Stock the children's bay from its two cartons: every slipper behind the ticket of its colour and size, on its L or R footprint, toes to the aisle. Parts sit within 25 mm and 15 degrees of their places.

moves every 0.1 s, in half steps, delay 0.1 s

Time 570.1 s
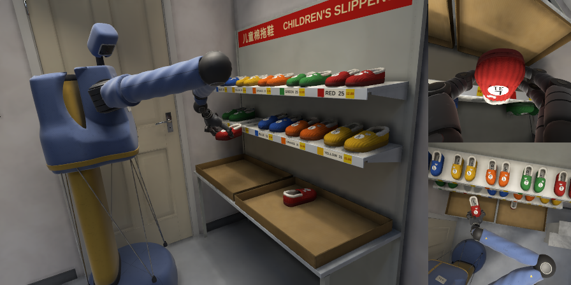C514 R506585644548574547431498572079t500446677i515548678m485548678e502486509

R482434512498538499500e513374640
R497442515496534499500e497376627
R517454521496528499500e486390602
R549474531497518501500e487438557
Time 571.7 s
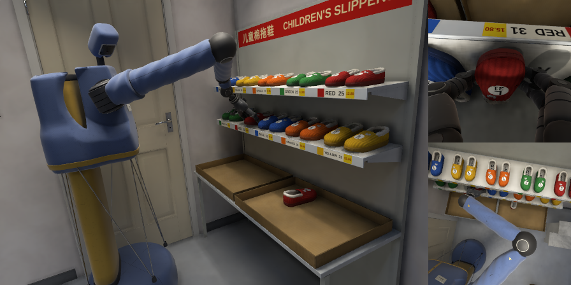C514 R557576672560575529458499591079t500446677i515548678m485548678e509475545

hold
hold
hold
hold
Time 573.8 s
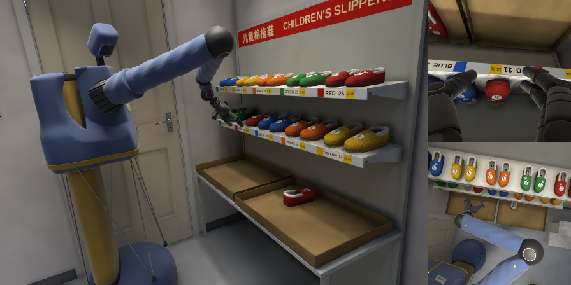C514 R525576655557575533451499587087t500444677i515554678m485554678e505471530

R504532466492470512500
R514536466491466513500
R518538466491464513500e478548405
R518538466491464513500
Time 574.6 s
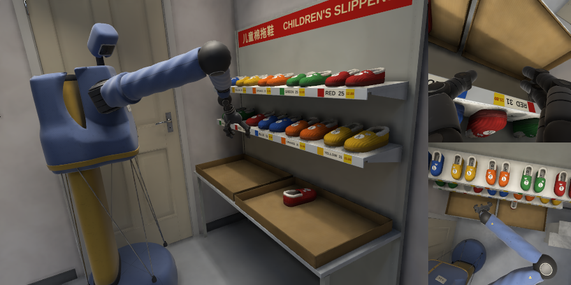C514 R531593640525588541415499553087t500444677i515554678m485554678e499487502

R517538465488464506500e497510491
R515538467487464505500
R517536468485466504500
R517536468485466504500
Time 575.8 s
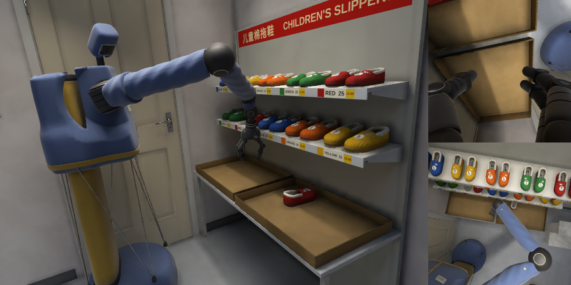C514 R543619617495599516403499475087t500444677i515554678m485554678e504486515

R514538469485466494500e515528525
R514538469485466494500
R514536469486466493500
R513536470487464491500e510530517
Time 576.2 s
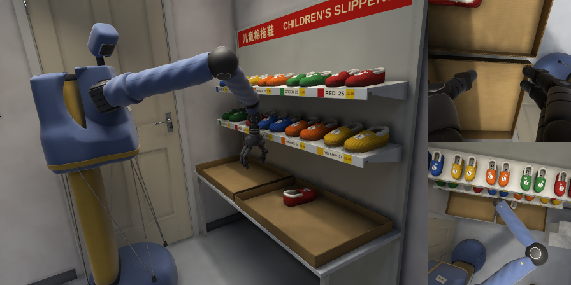C514 R546628610496600505413499451087t500444677i515554678m485554678e507489520

R513536467487464491500e509538508
R514536466488466489500e506522512
R516534470490464490500e505526506
R518530474491464489500e502546489
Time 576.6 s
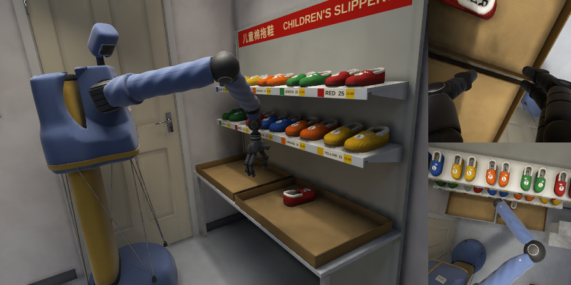C514 R550637603503600496429499429087t500444677i515554678m485554678e508495521

R524528473489466488500e501558484
R527526472490466486500e501540491
R531522476492464487500e498518492
R534516479495464487500e495528479
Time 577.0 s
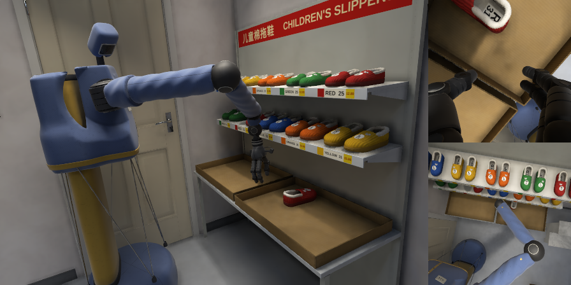C514 R557643597513599491450499413087t500444677i515554678m485554678e508502519

R536512479493466485500e494534477
R541510480495466487500
R544510482496464485500
R545508480497464483500
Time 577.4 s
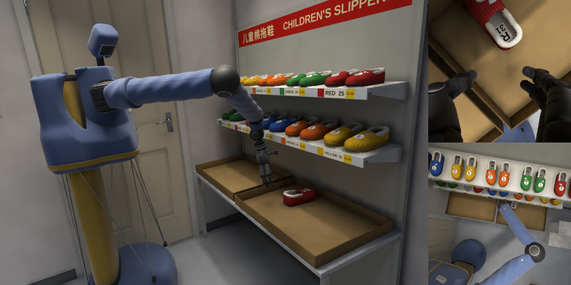C514 R567646592525597492475499403087t500444677i515554678m485554678e507506514

R545506480499464484500
R544506482500464486500e485528455
R545506480501464484500e480536445
R545508477501464484500e478528448
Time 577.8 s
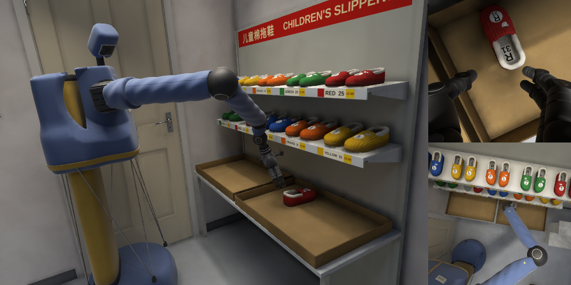C514 R577648588536593499502499400087t500444677i515554678m485554678e504510506

R545508480503464485500e482518456
R544508482505466486500
R542506481506468485500
R536506483505470486500
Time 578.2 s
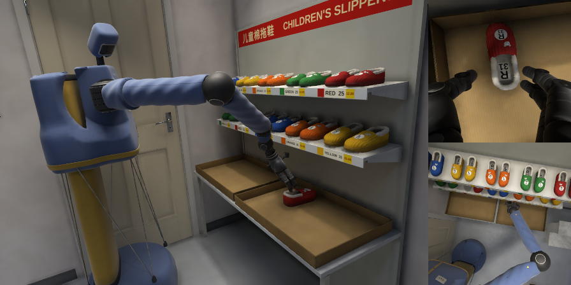C514 R587651584544589511527499404087t500444677i515554678m485554678e500512497

R526502487504478491500
R516498494505486493500
R507498497
hold
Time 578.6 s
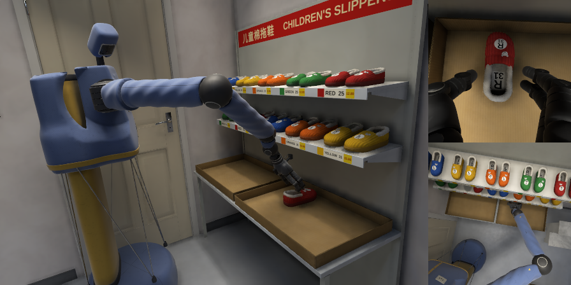C514 R592651582547587518538499408087t500444677i515554678m485554678e498513494

hold
R496512502t500498500i500502500m500502500
R493528503500498500500
R493548503502498501500
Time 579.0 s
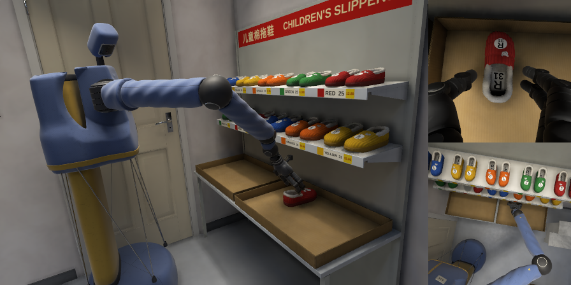C514 R592655582546587519539499408089t500443677i515555678m485555678e498515494

R494560501
R497554501
R496536502
R496514502
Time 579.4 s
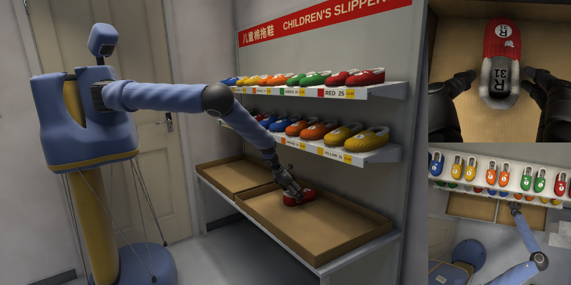C514 R591666582546587520539500408090t500443677i515555678m485556678e499522497

hold
hold
hold
Rt500504500i500496500m500496500
Rt500512500i500488500m500488500
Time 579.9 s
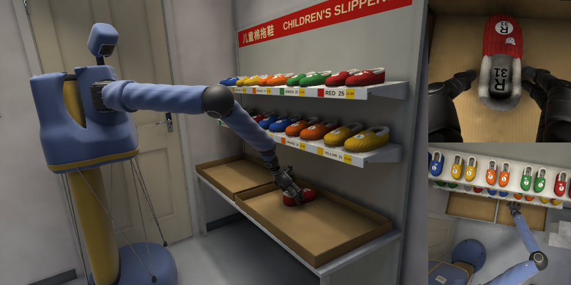C514 R591667582546587520539500408089t500443677i515555678m485555678e499523497

Ri500488500
Rt500512500i500488500m500488500
Ri500501500m500488500
Rt500503500i500498500m500498500
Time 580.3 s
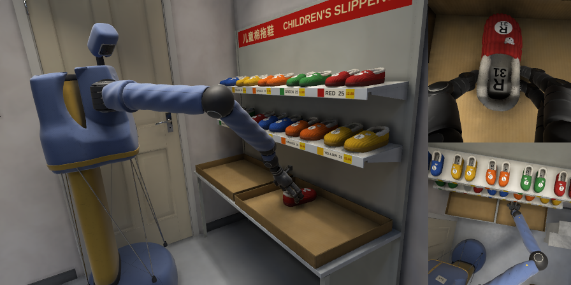C514 R591667582546587520539500408070t500453677i515547678m485544679e499523497

Rt500510498i500492499m500494499
Rt500517497i500486498m500489498
Rt500519496i500485497m500486497
R499484502t500519496i500484497m500485497
R499468502e499486497
R499446502i500484498e497472491
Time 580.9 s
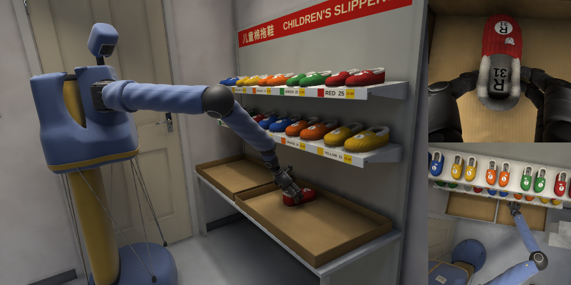C514 R591665582546587520539500408068t500454677i515545678m485544678e499521496

R497430501e495464487
R500422500
R500426500
R499442502
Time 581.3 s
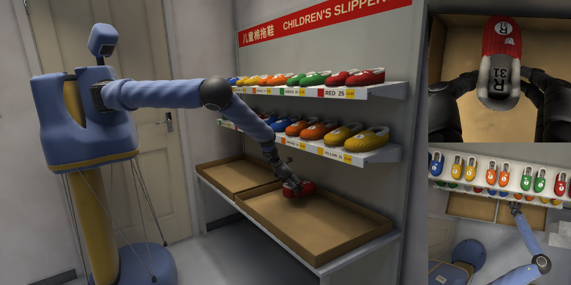C514 R591651582546586520539500408068t500454677i515545678m485544678e497512492

R499460502
R499480502
R497490501
hold
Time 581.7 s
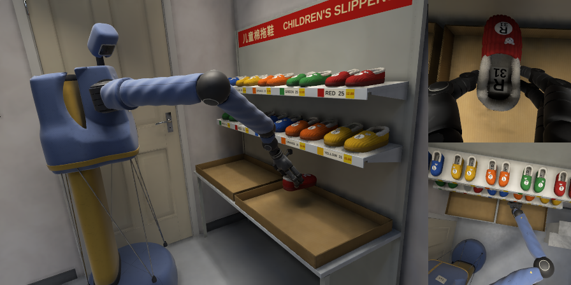C514 R591644582546587520539500408068t500454677i515545678m485544678e496510491

hold
R486496513500504500500
R473496528500512500500
R456496550500522500500
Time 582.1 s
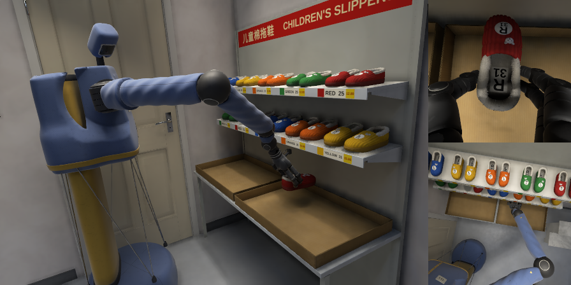C514 R589644585547587518535500406068t500454677i515545678m485544678e497510492

R441496564498528499500
R431496576498532499500e532506566
R427496581498536499500e541508584
R426496583500538500500e542512594
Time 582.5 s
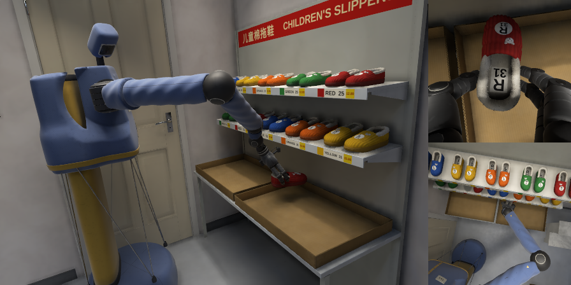C514 R575644600550587507512500401068t500454676i515545678m485544678e503511505

R426498583500538500500e541514606
R426496583498538499500
R425496584497538501500
R426498583497536501500
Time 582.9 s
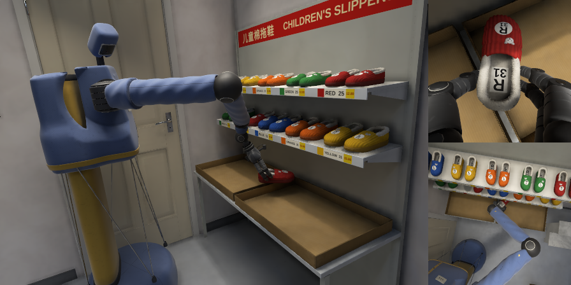C514 R559644616550587493484501401068t500454676i515545678m485544678e511514529

R426498583498538499500e526520639
R426496583498538499500e519516642
R426496583497538501500e509520645
R426498580497538501500e503514640
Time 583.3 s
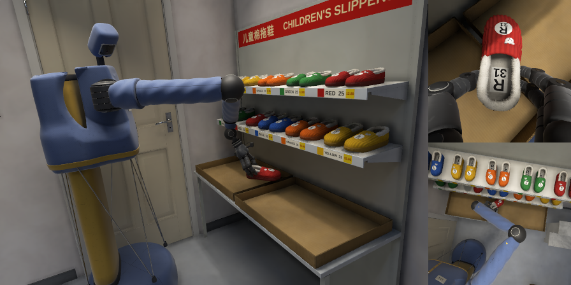C514 R544644633546587480458501409068t500454676i515545678m485544678e515517558

R427498581497536501500e495486652
R428496579497536501500e486462661
R427496581498538499500
R426494583500538500500
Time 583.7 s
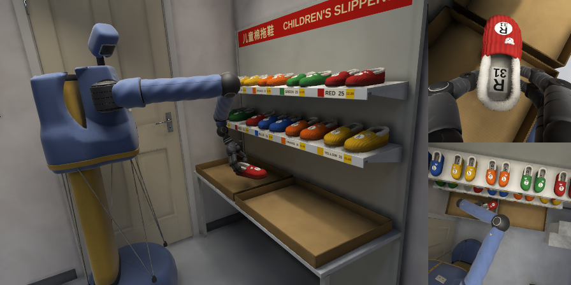C514 R528644650539586468436501424068t500454676i515545678m485544678e513512590

R427498581499538502500e456448652
R427496581499538502500e443438660
R430494580500536500500e437446644
R437504571500532500500e441466617
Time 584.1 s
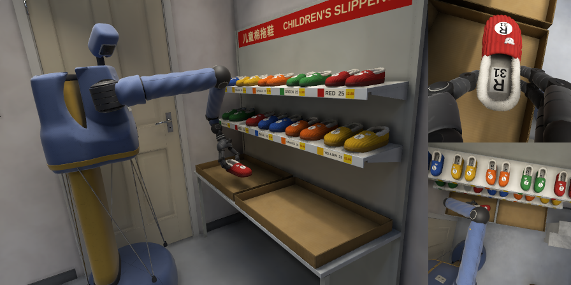C514 R513645667528587459417501444068t500454676i515545678m485544678e502501622

R449516557500526500500e446490599
R467546538500518500500e463526567
R480574522500510500500e482560541
R492580509e495580518
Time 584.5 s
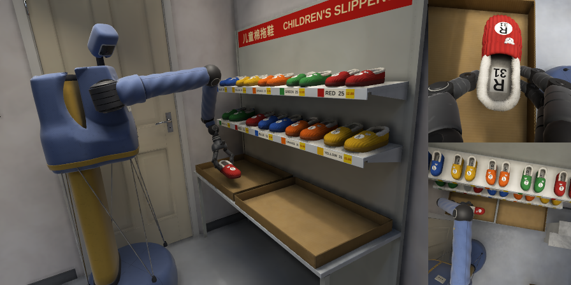C514 R504655676522586455410500457068t500454676i515545678m485544678e493505638

R496568502
R497552498
R498526499
R497512501
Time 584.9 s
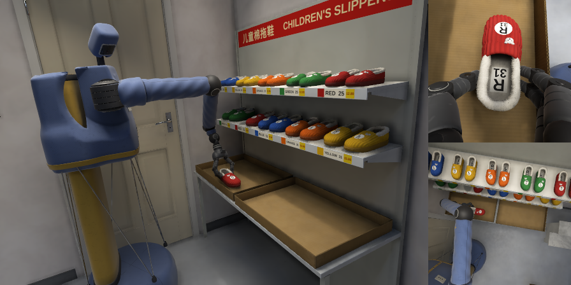C514 R504667676522586455410500457068t500454676i515545678m485544678e493516639

hold
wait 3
Rt500511499i500491499m500492499
Rt500501500i500499500m500499500
Rt500499500i500501500m500501500
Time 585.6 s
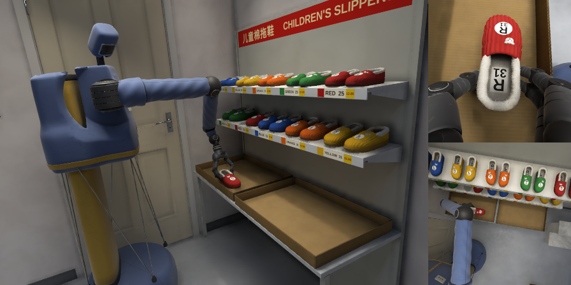C514 R504667676522587455410501457070t500453677i515546678m485545678e493516639

Rt500498500i500503500m500503500
Rt500497500i500504500m500504500
Rt500493500i500507500m500508500
Rt500485500i500514500m500515500
hold
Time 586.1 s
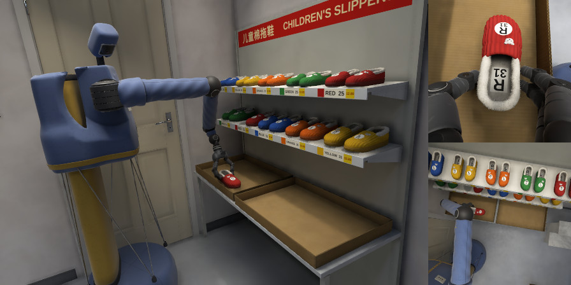C514 R504667676522586455410501457081t500448677i515552678m485551678e493516639

Rt500492500i500508500
hold
hold
hold
R498498499503500502500
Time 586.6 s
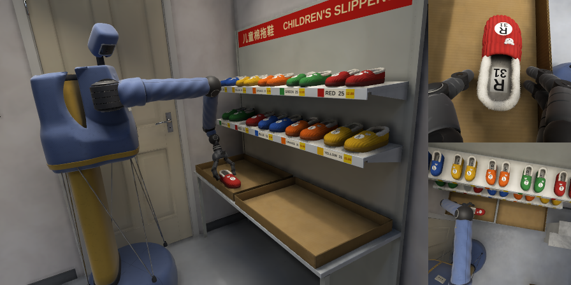C514 R504667676522586455410501457102t500437677i515562678m485561678e493516639

R501496496507500505500
R504492488513500506500
R506490480522502510500
R510490475529502515500
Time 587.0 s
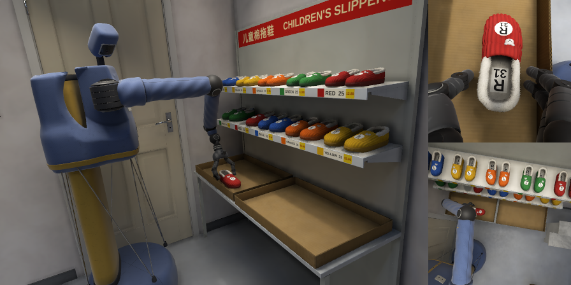C514 R505667675519590461410500457102t500437677i515562678m485561678e499513628

R511488474533500515500
R509488472535500517500
R509490472535502517500
R510494475535502517500
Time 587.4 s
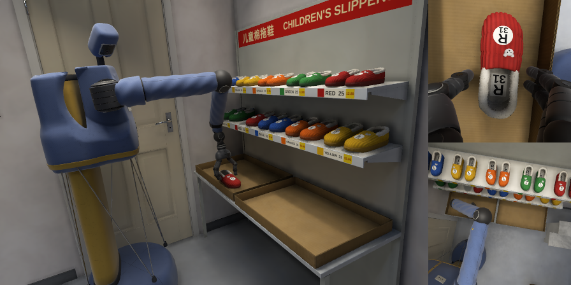C514 R507665670508598483409500458102t500437677i515562678m485561678e510509600

R510498475536500518500
R509500472536500518500
R509502472536500518500
R510504475535500517500
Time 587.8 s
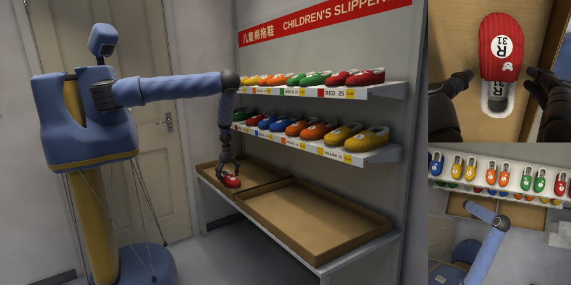C514 R510665665497600508409500458102t500437677i515562678m485561678e515512569

R511506474535502517500
R511508474536502518500e493546373
R509510472536500518500
R508512474535500517500
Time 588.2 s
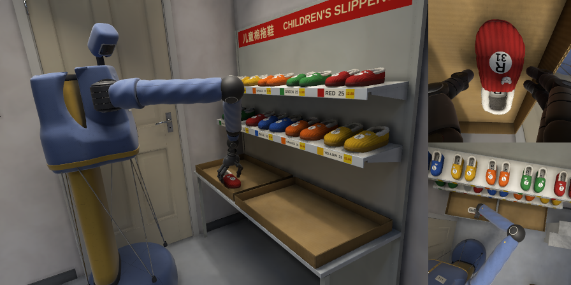C514 R512666660485593532409500458102t500437677i515562678m485561678e514520543

R511516474536500515500
R510516475534500514500
R508514478530502513500
R506510485522502510500
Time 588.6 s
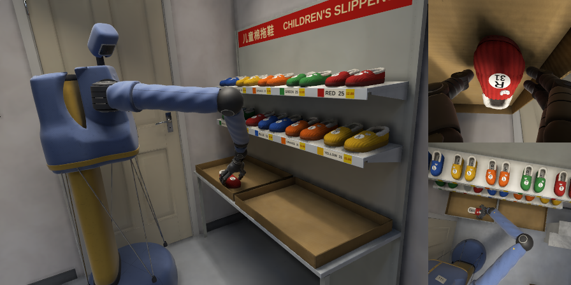C514 R514669656475581553409500458102t500437677i515562678m485561678e509531525

R502508489515500506500
R501502496508500503500
hold
R497498501502500501500
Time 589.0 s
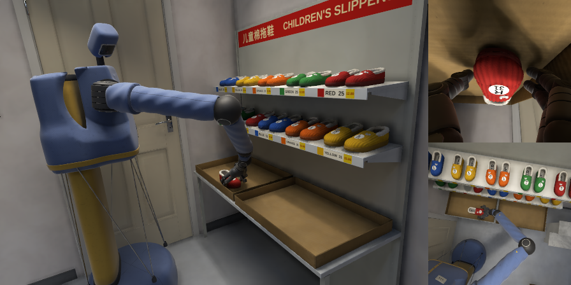C514 R515670654472575561409500458102t500437677i515562678m485561678e508535521

hold
hold
Rt500509500i500493500m500493500
Rt500514500i500489500m500488500
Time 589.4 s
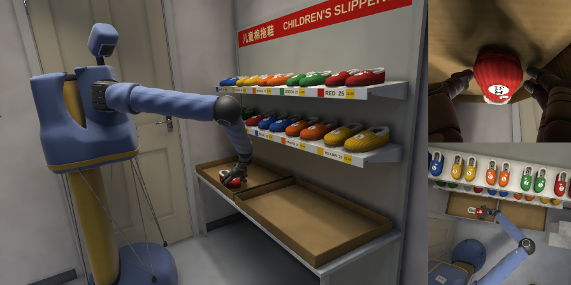C514 R515670653472574561409500458101t500437677i515561678m485561678e507536521

Rt500512500i500489500m500488500
Rt500500499i500489500m500488500
Rt500492500i500500499m500499500
Rt500500499i500498500m500497500
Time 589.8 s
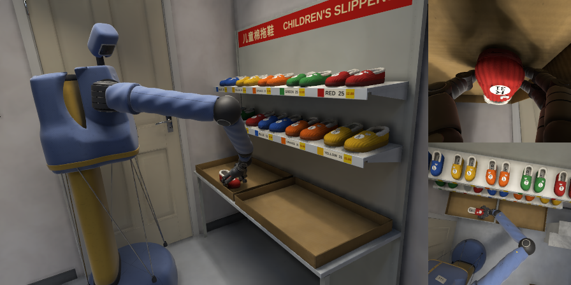C514 R515671654472574561409500458083t500445677i515550678m485550678e507536521

Rt500511499i500493499m500495499
Rt500520498i500485498m500485498
R499492502i500485498m500484498
R499480502t500519498i500483498m500482498
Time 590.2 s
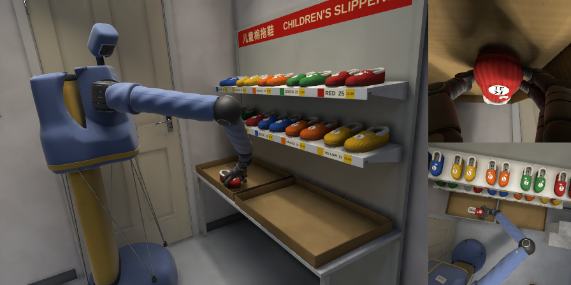C514 R515670654472574561409500458080t500446676i515548678m485549678e507535521

R499462502e502476494
R497440501e502464489
R500426500e500458483
R500422500
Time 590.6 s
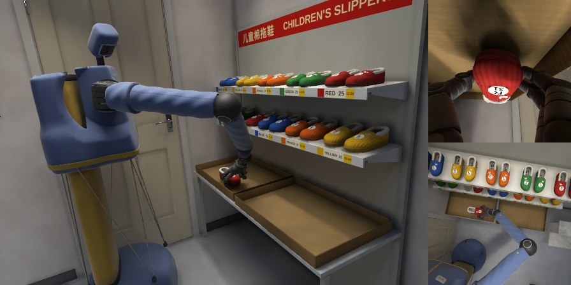C514 R515661654472574561409500458079t500446676i515547678m485548678e507528518

R499432502
R499450502
R499470502
R499484502
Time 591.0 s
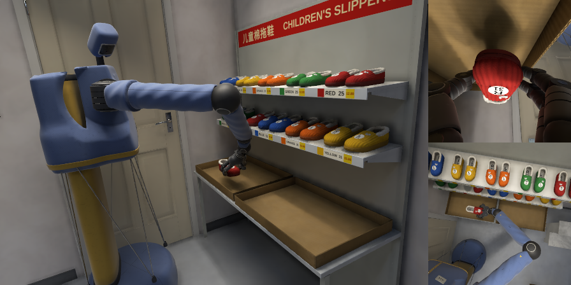C514 R515649654472574561409500458079t500446676i515547678m485548678e507522515

hold
hold
R495488504500506500500
R491474506500514500500
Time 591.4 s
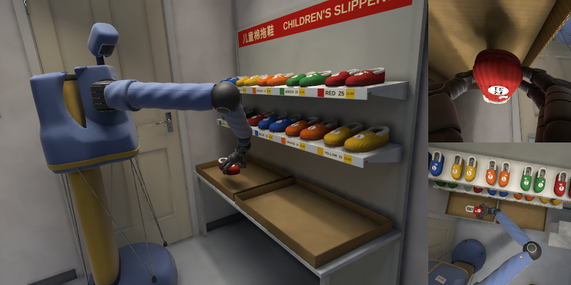C514 R515648654472574561409500459079t500446676i515547678m485548678e507522514

R484458509500522500500
R479444512500530500500e486488464
R475436515501534498500e484488460
R474432516501536498500e484488463
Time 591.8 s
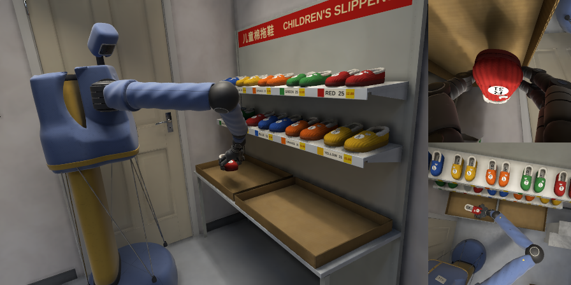C514 R512638656484574565403500477079t500446676i515547678m485548678e504519506

R474432516500538500500e488488472
R475426519502538501500e491482482
R473430518502538501500
R474432516500536500500
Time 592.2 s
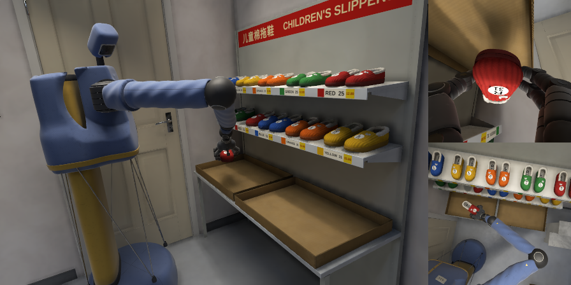C514 R507624659503574567400500505079t500446676i515547678m485548678e502515502

R475430519500536500500
R475432519500538500500e513468526
R476430520500538500500e518456541
R475432519500538500500e522446559
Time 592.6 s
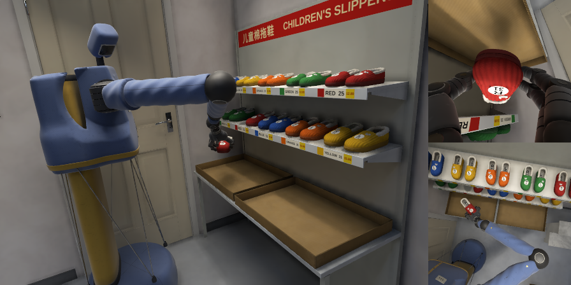C514 R503609662522574564406499533079t500446676i515547678m485548678e504507507

R475432519498538499500
R474432521498536499500
R476434520497536501500
R478436519497536501500e516414625
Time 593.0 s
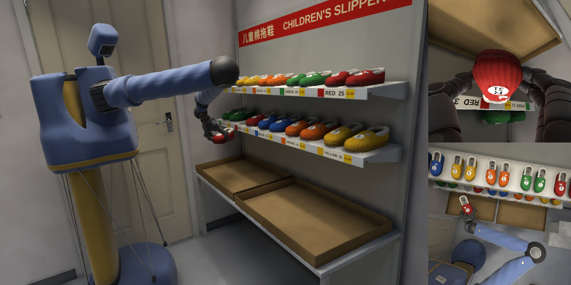C514 R498595666538574556419499558079t500446676i515547678m485548678e509491527

R478436519498536499500
R478436519498536499500
R478436519496536499500
R479434520496538499500e462380654
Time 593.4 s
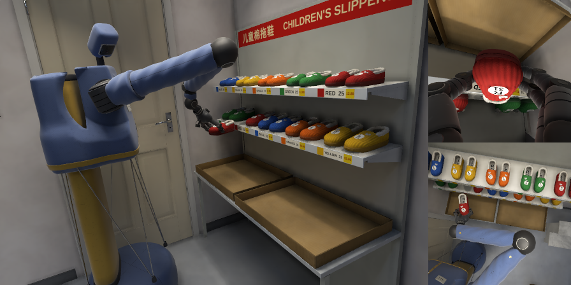C514 R494582669551574544436498577079t500446676i515547678m485548678e508469556

R494440523497534498500e451384627
R515454527497528498500e451402588
R545472533497518501500e460430548
R574490541497510501500e487476508
